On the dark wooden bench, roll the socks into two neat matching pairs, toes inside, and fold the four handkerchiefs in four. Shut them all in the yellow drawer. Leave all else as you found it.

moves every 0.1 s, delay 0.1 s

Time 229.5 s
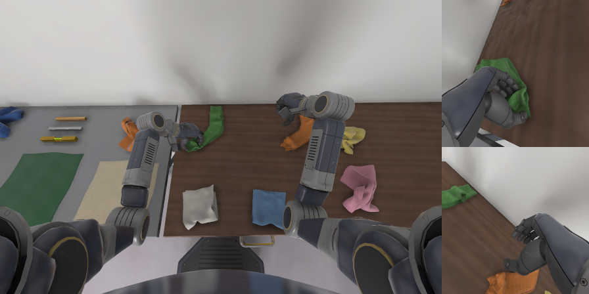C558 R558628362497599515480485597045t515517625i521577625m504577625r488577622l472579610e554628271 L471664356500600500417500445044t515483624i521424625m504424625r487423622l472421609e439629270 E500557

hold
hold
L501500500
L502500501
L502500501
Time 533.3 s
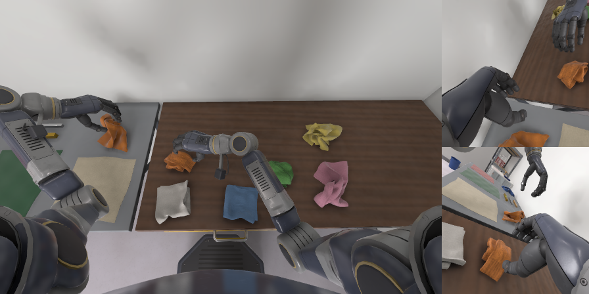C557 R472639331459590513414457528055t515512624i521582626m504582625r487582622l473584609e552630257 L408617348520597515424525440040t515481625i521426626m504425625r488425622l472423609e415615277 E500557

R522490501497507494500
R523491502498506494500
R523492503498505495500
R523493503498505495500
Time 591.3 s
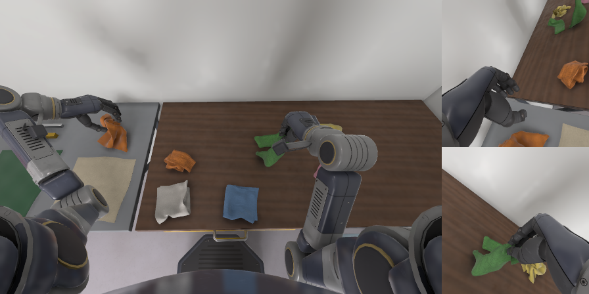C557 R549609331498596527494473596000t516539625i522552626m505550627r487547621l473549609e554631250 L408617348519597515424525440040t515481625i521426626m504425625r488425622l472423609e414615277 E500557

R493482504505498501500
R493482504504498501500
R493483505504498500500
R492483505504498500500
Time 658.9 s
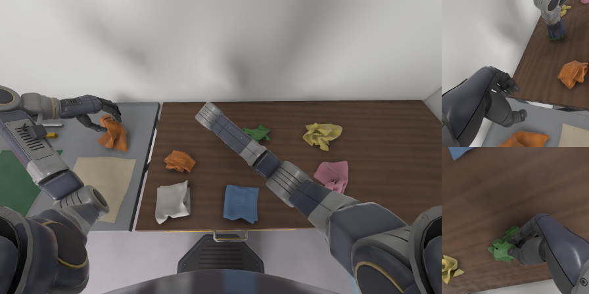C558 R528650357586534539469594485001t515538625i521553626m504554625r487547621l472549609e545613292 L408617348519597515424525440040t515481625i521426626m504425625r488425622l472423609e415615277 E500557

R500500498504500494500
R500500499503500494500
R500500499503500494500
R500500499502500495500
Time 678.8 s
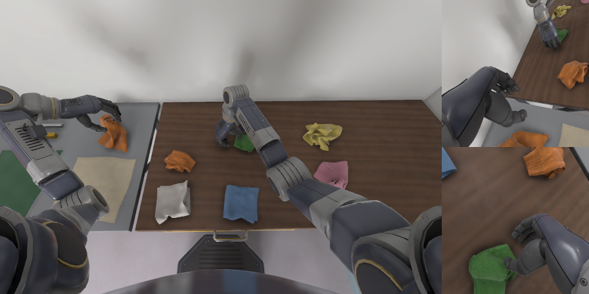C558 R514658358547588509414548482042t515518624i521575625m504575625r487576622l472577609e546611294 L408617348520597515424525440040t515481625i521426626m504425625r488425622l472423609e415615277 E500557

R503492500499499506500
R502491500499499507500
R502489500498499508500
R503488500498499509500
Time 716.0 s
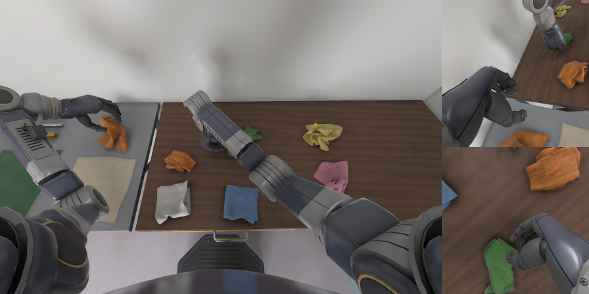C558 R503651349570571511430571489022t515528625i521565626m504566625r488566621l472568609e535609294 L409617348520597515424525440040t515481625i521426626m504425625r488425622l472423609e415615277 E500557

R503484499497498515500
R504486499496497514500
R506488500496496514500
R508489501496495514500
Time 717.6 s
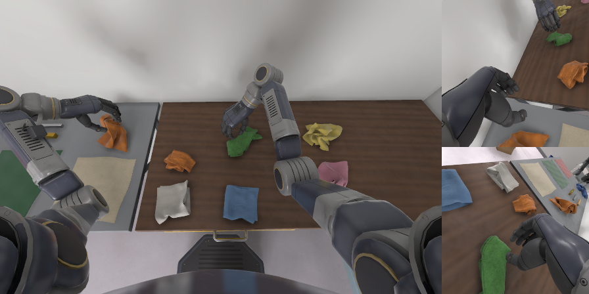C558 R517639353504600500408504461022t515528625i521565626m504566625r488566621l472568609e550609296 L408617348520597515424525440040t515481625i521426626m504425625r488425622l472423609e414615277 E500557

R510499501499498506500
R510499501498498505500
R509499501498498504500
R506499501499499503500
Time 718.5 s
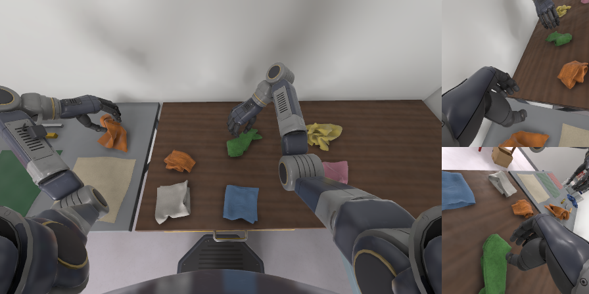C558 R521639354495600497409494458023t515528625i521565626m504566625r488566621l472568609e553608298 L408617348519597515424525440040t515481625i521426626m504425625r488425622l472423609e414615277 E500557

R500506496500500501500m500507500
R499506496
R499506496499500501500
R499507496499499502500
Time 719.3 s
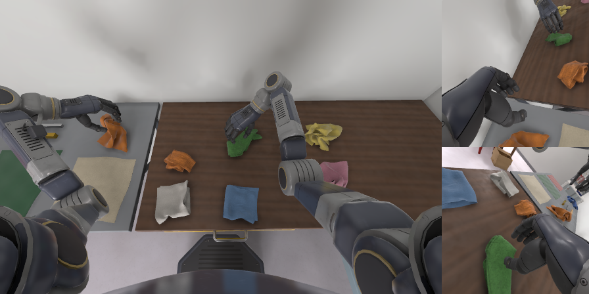C558 R519646352491600496410490458040t515519625i521574626m504574625r488575621l472577609e552611295 L408617348519597515424525440040t515481625i521426626m504425625r488425622l472423609e414615277 E500557

R500511497500500502500
R501511498500500502500
R501511498
R501511499
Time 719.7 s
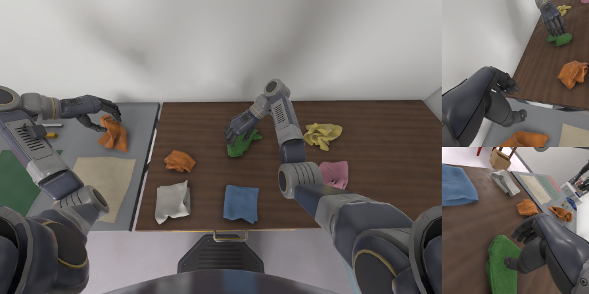C558 R519651351489599495410488458040t515519625i521574626m504574625r488575621l472577609e553612294 L408617348519597515424525440040t515481625i521426626m504425625r488425622l472423609e414615277 E500557

R501510499
R501509499
R501508499
R501508499
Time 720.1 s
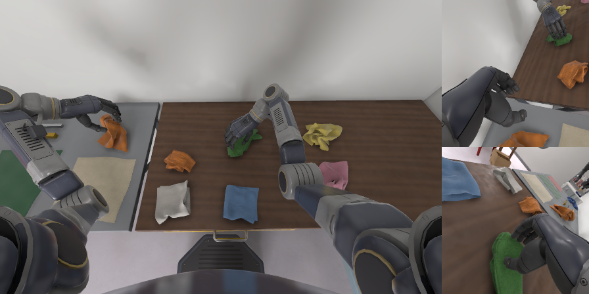C558 R519656351489599495410488458040t515519625i521574626m504574625r488575621l472577609e553612293 L408617348519597515424525440040t515481625i521426626m504425625r488425622l472423609e414615277 E500557

R501506499
R501505499
R500505499
R500504499
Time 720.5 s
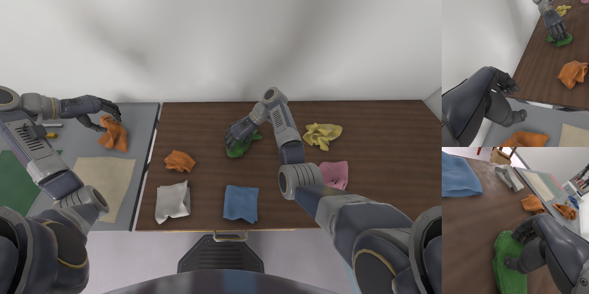C558 R519659351489599495410488458040t515519625i521574626m504574625r488575621l472577609e553612293 L408617348519597515424525440040t515481625i521426626m504425625r488425622l472423609e414615277 E500557

R501503499
R501502499
R501501499
hold
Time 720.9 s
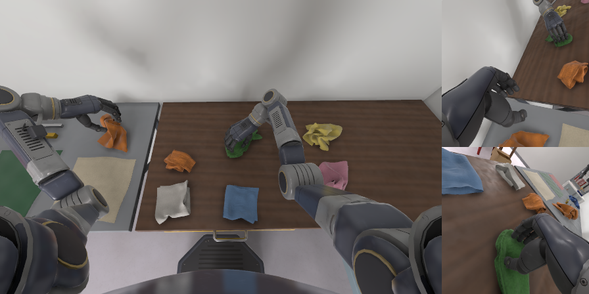C558 R519660351489599495410488458040t515519625i521574626m504574625r488575621l472577609e553612293 L408617348519597515424525440040t515481625i521426626m504425625r488425622l472423609e414615277 E500557

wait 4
R501500499
R500502499
R500503499
R500503498
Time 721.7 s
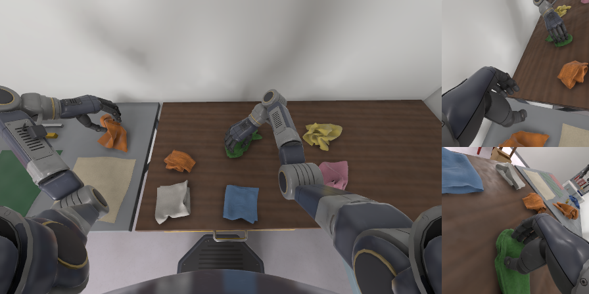C558 R519661351489599495410488458040t515519625i521574626m504574625r488575621l472577609e553612294 L408617348519597515424525440040t515481625i521426626m504425625r488425622l472423609e414615277 E500557

R501503498
hold
R501503499
R500503499
R500503498t500499500
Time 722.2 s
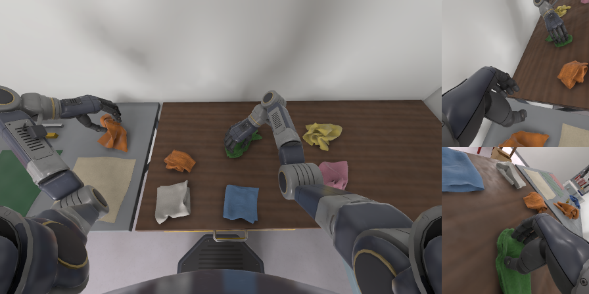C557 R519662352489599496410488458039t515520624i521574626m504574625r488575621l472577609e553612294 L408617348519597515424525440040t515481625i521426626m504425625r488425622l472423609e414615277 E500557

R500504498
hold
hold
Rt500499500
hold
hold
Ri500501499
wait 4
Ri500500501
hold
hold
hold
Rt499499500
hold
Rt499499501m500501501
Ri500499500
hold
R501504498
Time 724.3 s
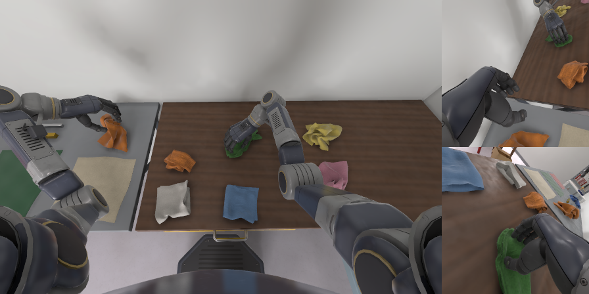C557 R519662352489599496410488458040t515520625i521574625m504575626r488575621l472577609e553612294 L408617348519597515424525440040t515481625i521426626m504425625r488425622l472423609e414615277 E500557

Rt499504500i500495500m500495500r500496500l500496500
Rt500505500m500494500r500495500
Rt500506500i500495500m500493499l501495500
Rt500506500i500494500m500493499r500495500l501495500
Rt500505500i500494500m500494500r500496500l500495500
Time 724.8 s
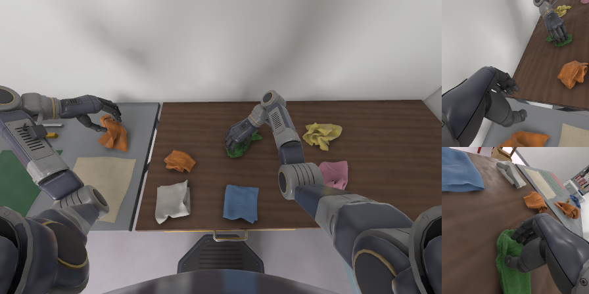C557 R519662352489599496410488458030t515524625i521569626m504569626r488570621l472572609e553612294 L408617348519597515424525440040t515481625i521426626m504425625r488425622l472423609e414615277 E500557

Rt500506500i500494500m500495500r500495500l500495500
Rt500506500i500494500m500494500r500495500l500495500
Rt500506500i500493500m500494500r500496500l500495500
Rt501507499i500493499m500494499r500495500l500495500
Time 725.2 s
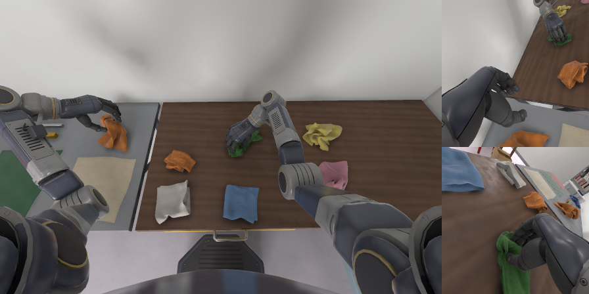C557 R519662352489599496410488458019t514529625i521563626m504562626r488563621l472565609e553612294 L408617348519597515424525440040t515481625i521426626m504425625r488425622l472423609e414615277 E500557

Rt501507499i500492499m500494499r500495500l500494500
R501504498t501507499i500492499m500494499r500495500l500494500
Rt501502500m500494500r500495500l500494500
R501504498i500498499m500494499r500495500l500494500
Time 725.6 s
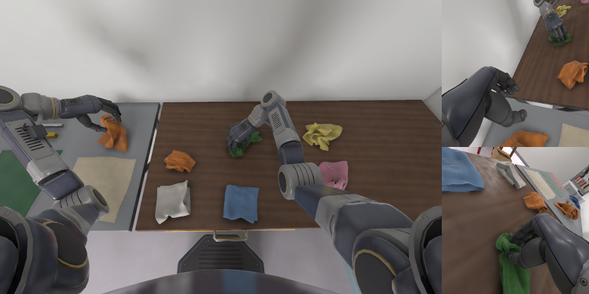C557 R518662352489599495410488458011t514532625i521557626m504558626r488558622l472558609e553612294 L408617348520597515424525440040t515481625i521426626m504425625r488425622l472423609e414615277 E500557

Rm500493499r500495500l500494500
Rt502518494i499490496m500495497r500493500
Rt504532487i498482493m501492495
Rt506542478i498476489m501489493
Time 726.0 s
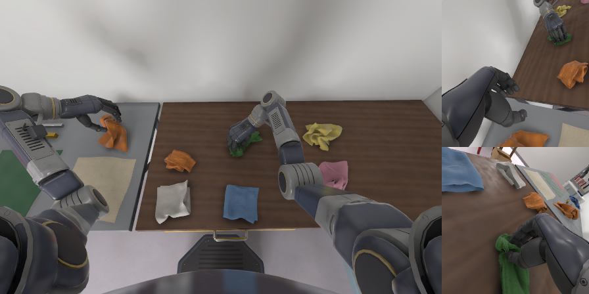C557 R518662352488599495410488458007t514533625i521555625m504555626r487551622l472551610e553612294 L408617348520597515424525440040t515481625i521426626m504425625r488425622l472423609e415615277 E500557

Rt506540479m501489494
R501504498
Rl500499500
Ri498476489m501488495r500497499
R501505498
Rt506539479m501487494
R502504498i497476488r501497499l501499500
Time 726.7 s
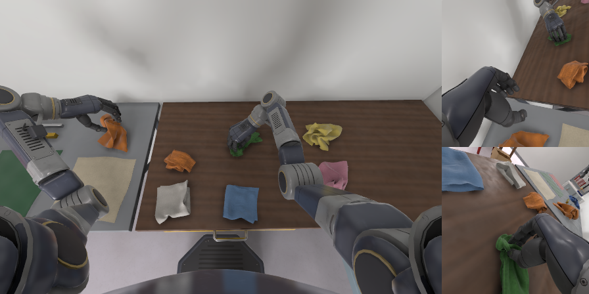C557 R518662352488599496410487458004t515535624i522554626m504555625r487550622l472550610e553612294 L408617348520597515424525440040t515481625i521426626m504425625r488425622l472423609e414615277 E500557

Rt505540479
hold
Ri497475488
Rm501487494
R501505498
hold
R502504498t506540479
Rm502486494
hold
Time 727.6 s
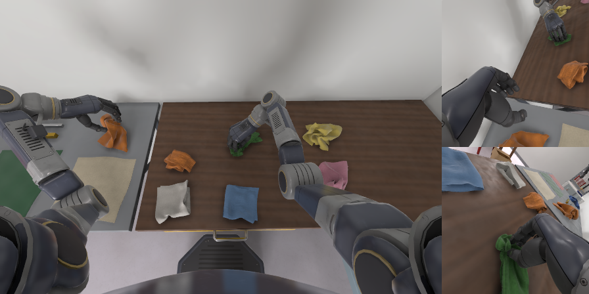C557 R518662352488599495410487458004t515536624i522554626m504555626r487550623l473549610e553612294 L408617348520597515424525440040t515481625i521426626m504425625r488425622l472423609e414615277 E500557

hold
Rm499486493
Rt505541478
hold
Ri497474488
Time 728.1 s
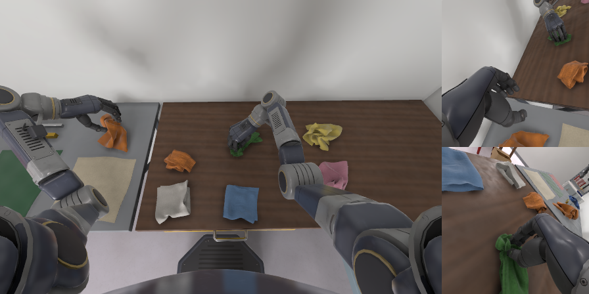C557 R518662352488599496410487458004t515536624i522554626m504555626r487549622l473549610e553612294 L408616348519597515424525440040t515481625i521426626m504425625r488425622l472423609e415615277 E500557

hold
hold
hold
R501505498
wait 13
R501503498500501498500
R501502498501501496500
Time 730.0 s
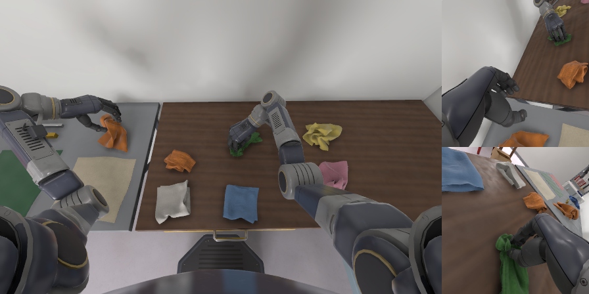C557 R518662352488599495410488458003t515536624i521554627m504555626r487549622l473549610e553612294 L408617348519597515424525440040t515481625i521426626m504425625r488425622l472423609e414615277 E500557

R500501498502500495500
R500499497502500495500m501485493
R500498497502500495500i498473487
R500497498502500495500
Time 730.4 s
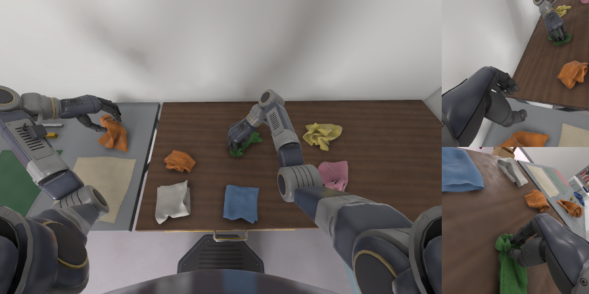C558 R518661351495600498409495458003t516536624i521554627m507555626r487549622l473549610e552614292 L408617348520597515424525440040t515481625i521426626m504425625r488425622l472423609e414615277 E500557

R500496498502500495500
R500496498503500494500
R500495498503501493500m496486493
R500495498503501493500
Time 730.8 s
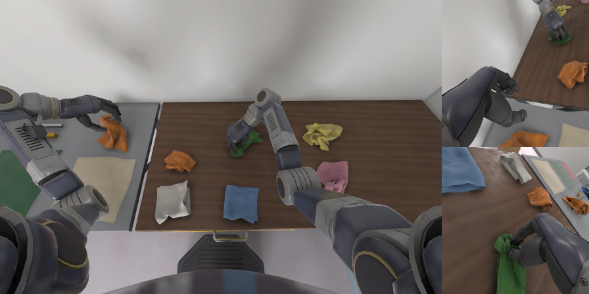C558 R518660351504600502409504458003t516536624i521554627m508554626r487549622l473549610e551615290 L408616348519597515424525440040t515481625i521426626m504425625r488425622l472423609e414615277 E500557

R499494498503500493500
R499494499504500493500t505541478
R499494499504500492500i498473487m502486493
R500495498504500491500
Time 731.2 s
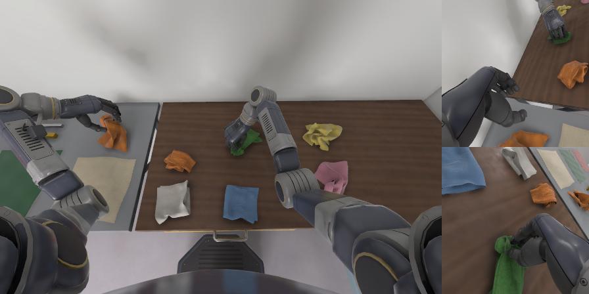C558 R518657351515599507410517459002t516537624i521554627m503554626r487548622l473549610e550615290 L408617348519597515424525440040t515481625i521426626m504425625r488425622l472423609e414615277 E500557

R499495498504500491500
R499496497504500490500t505541478
R499496498505500490500
R499497498505500489500
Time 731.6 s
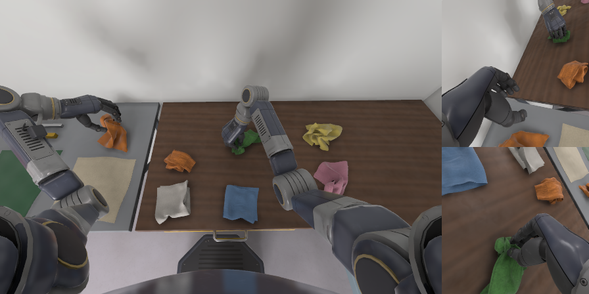C558 R518655351530595513414532461002t516537625i521554627m502554626r487548622l473549610e549616289 L408617348520597515424525440040t515481625i521426626m504425625r488425622l472423609e414615277 E500557

R499498498505500489500
R499498498506500489500
R499498498506500488500
R498497498506500488500
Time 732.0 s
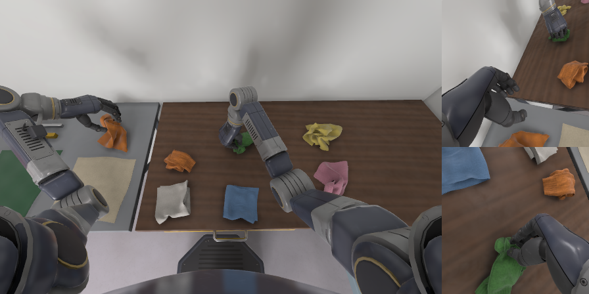C558 R518654351545587520421550464002t516537625i521554627m502554626r487548622l473549610e548616288 L408617348520597515424525440040t515481625i521426626m504425625r488425622l472423609e414615277 E500557

R498497498506500488500
R499498498506500488500
R499499498506500488500
R499499498505500488500
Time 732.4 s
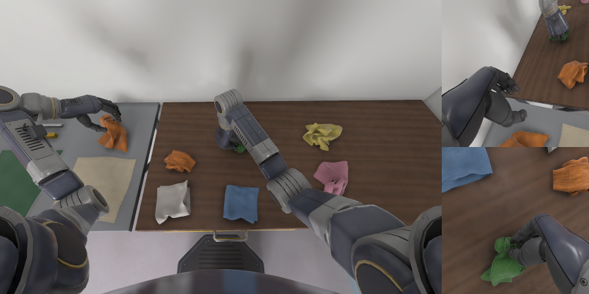C558 R518653350561575527432566469001t516537625i521554627m502554626r487548622l473549610e546616288 L408617348519597515424525440040t515481625i521426626m504425625r488425622l472423609e415615277 E500557

R499499498505500489500
R499499498506500489500
R499499497506500489500
R499499498505500489500
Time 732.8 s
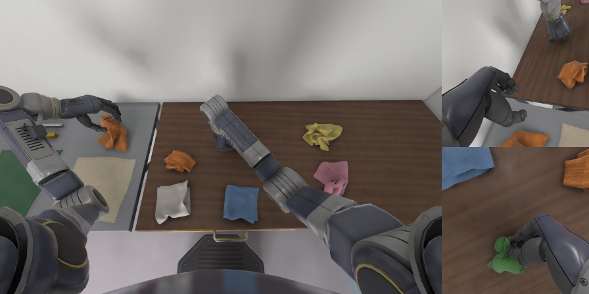C558 R517652350573560533445580475001t516537625i521554627m502554626r487548622l473549610e543615289 L408617348519597515424525440040t515481625i521426626m504425625r488425622l472423609e415615277 E500557

R499500498505500490500
R499500498505500490500
R500500498504500490500
R500500499504500491500
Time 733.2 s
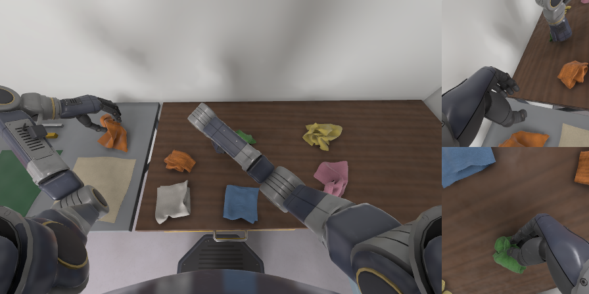C558 R517652350581546537459589481001t516538625i521554627m502554626r487547622l473549610e540614289 L408617348519597515424525440040t515481625i521426626m504425625r488425622l472423609e415615277 E500557

R500500499504500492500
R500500498504500492500
R500500498504500493500
R500500499504500494500
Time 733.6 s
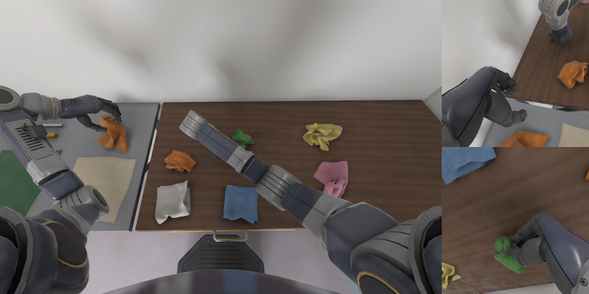C558 R517652350586533539470595487001t516538625i521554627m502553626r487547622l473549610e538613290 L408617348519597515424525440040t515481625i521426626m504425625r488425622l472423609e415615277 E500557

R500500499503500494500
R500500499503500494500
R500500499503500495500
R500500499502500495500
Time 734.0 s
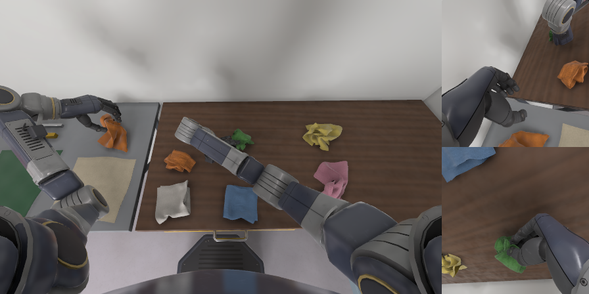C558 R516651350589523540479597491001t516538625i521554627m502553626r487547622l473549610e536612290 L408617348519597515424525440040t515481625i521426626m504425625r488425622l472423609e415615277 E500557

R501500499502500495500
R501500498502500496500
R500500498502500496500
R500500499502500496500
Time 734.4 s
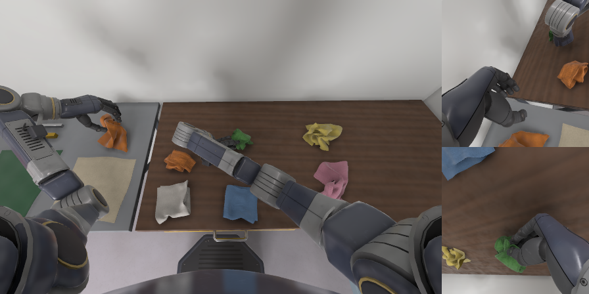C558 R516651350590515540486599494001t516538625i521554627m502553626r488547622l473549610e534611290 L408617348519597515424525440040t515481625i521426626m504425625r488425622l472423609e415615277 E500557

hold
R501500499
hold
hold
hold
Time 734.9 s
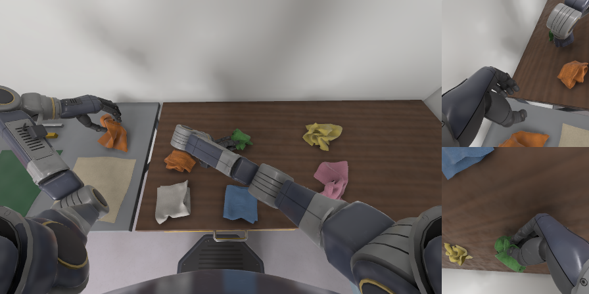C558 R516652350591512541489599495001t516538625i521554627m502553626r488547622l473549610e533611290 L408617348520597515424525440040t515481625i521426626m504425625r488425622l472423609e415615277 E500557

hold
hold
R501499499
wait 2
R500500499
R499502498
R498502498
R498502498500499499500
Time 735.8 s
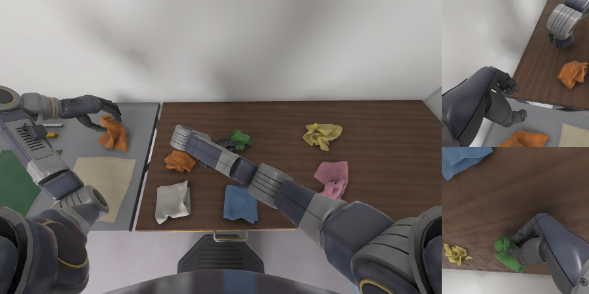C558 R515652349591512541489599495001t516538625i521554627m502553626r488547622l473549610e532611290 L408617348519597515424525440040t515481625i521426626m504425625r488425622l472423609e415615277 E500557

R498502498
R497502497
R496502497500500501500
R497502497
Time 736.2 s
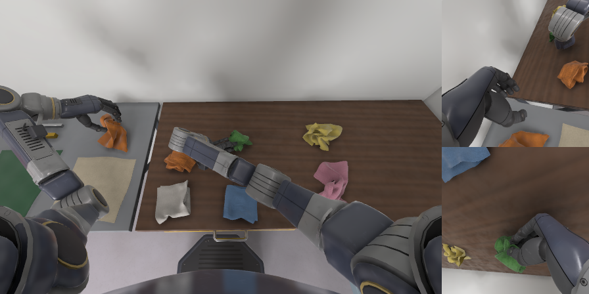C558 R514653349590512541489599495001t516538625i521554627m502553626r488547622l473549610e531611290 L408617348519597515424525440040t515481625i521426626m504425625r488425622l472423609e415615277 E500557

R497502497499500502500
R496501497499500504500
R496501497498500505500
R497501497498500504500
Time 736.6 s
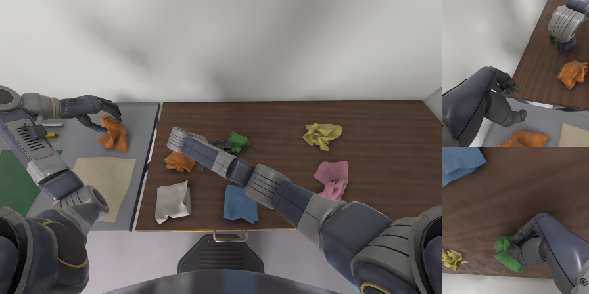C558 R512655348589517541484598493001t516538625i521554627m502553626r488547622l473549610e531611290 L408617348520597515424525440040t515481625i521426626m504425625r488425622l472423609e415615277 E500557

R497500497498500504500
R496500497498500504500
R497501497498500504500
R496501497499500504500
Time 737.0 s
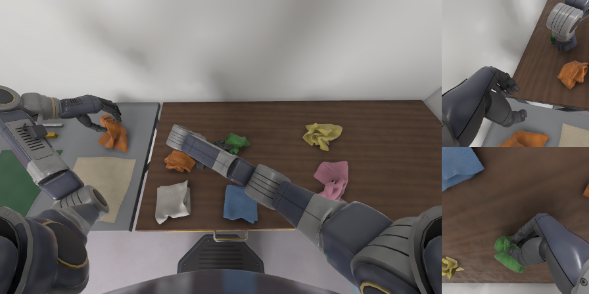C558 R509655347588524541478597490001t516538625i521554627m502553626r488547622l473549610e531611290 L408617348520597515424525440040t515481625i521426626m504425625r488425622l472423609e415615277 E500557

R497500497498500505500
R496500496498500505500
R497501496498500504500
R497501497499500504500
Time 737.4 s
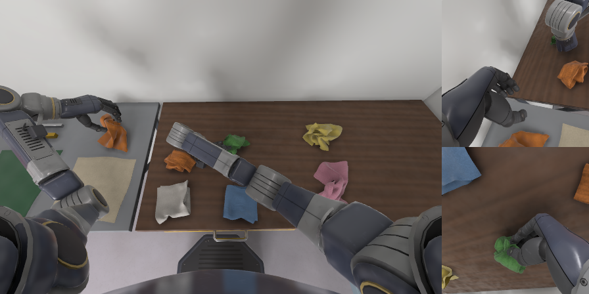C558 R507656346586531540472595487001t516538625i521554627m502553626r488547622l473549610e531612289 L408617348519597515424525440040t515481625i521426626m504425625r488425622l472423609e415615277 E500557

R497501497499500504500
R496501497498500504500
R496501497498500504500
R496500497498500504500
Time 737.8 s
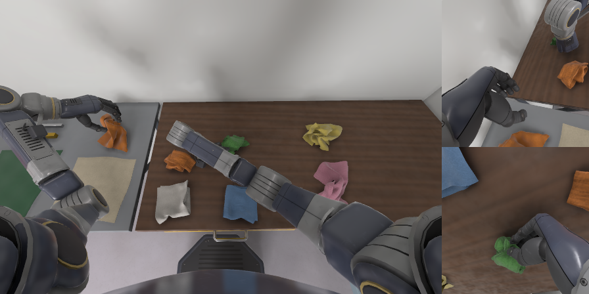C558 R505657345584537539466593485001t516538624i521554627m502553626r488547622l473549610e532612289 L408617348519597515424525440040t515481625i521426626m504425625r488425622l472423609e415615277 E500557

R497501497498500504500
R497501497499500503500
R498500497499500503500
R498500497499500503500m503486493
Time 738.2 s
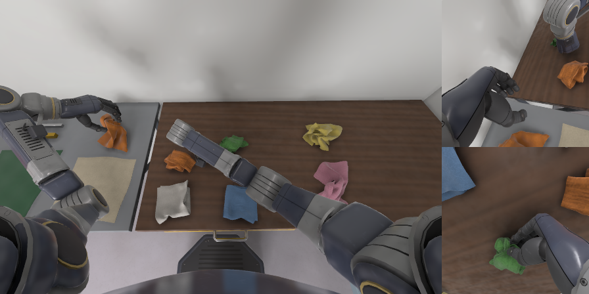C558 R503658344582542538461591483001t516538624i521554627m502554626r488547622l473549610e532612288 L408617348520597515424525440040t515481625i521426626m504425625r488425622l472423609e415615277 E500557

R498500498499500503500
R499500498
hold
hold
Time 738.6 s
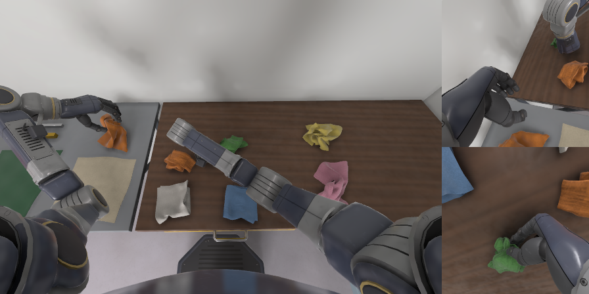C558 R503658344581545538459589482001t518538625i522554627m509554627r488547622l473549610e532613288 L408617348520597515424525440040t515481625i521426626m504425625r488425622l472423609e415615277 E500557

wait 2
Rt502535482i497477489m496488493r500502500l499502500
R500499499499500501500t500517492i499495497m496498496r500508500l497509500
R500498499t498497499i499507499m498508499r500515500l499516500
R501497499499500501500t498490500i499513500m499510499r500512500
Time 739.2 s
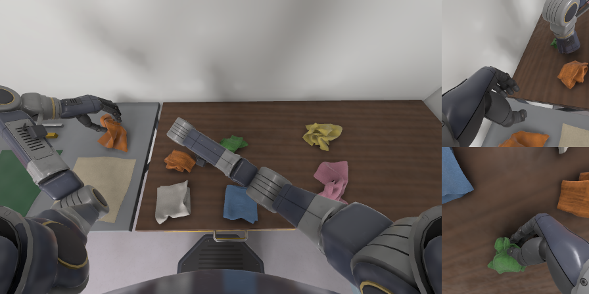C558 R502658344581546537458589481004t516539624i522557626m505558626r487555621l471558610e532612288 L408617348520597515424525440040t515481625i521426626m504425625r488425622l472423609e415615277 E500557

R501497499499500502500t498488501i499510499m499509500r500509500l501508500
R500497499499500502500t499491501i500506499r500506500l501505500
R500498498499500502500t500497500i500500499m499501500
R500497499
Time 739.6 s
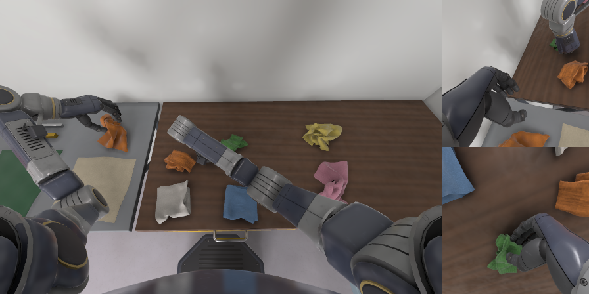C558 R502657344579549536456587479024t515527624i521567625m504566626r487565621l472567610e532612288 L408617348519597515424525440040t515481625i521426626m504425625r488425622l472423609e415615277 E500557

R501498499500500501500t500501500m500499500
R501498499500500501500
hold
hold
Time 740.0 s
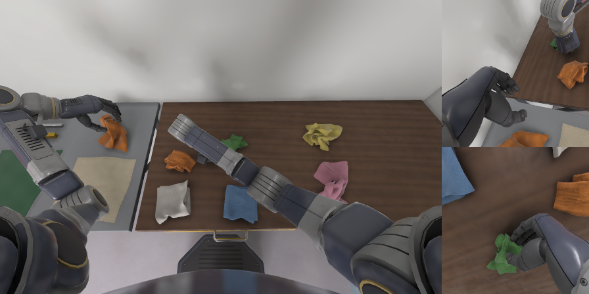C558 R502657343579550536455587479022t515528624i521566625m504566626r487566622l472568610e533613288 L408617348520597515424525440040t515481625i521426626m504425625r488425622l472423609e415615277 E500557

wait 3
R499499498499500501500
R497499497499500502500
R496499497499500502500
R496498497499500502500
